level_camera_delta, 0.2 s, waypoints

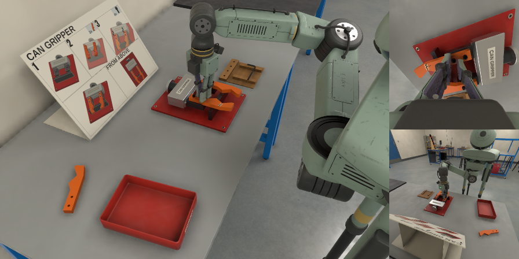R 13 630 786, 0 100 1, -72 -1 69, 13. Base. Camera 712, -1 71 70, 100 2 0

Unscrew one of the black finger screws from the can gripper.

R502500497499559501500
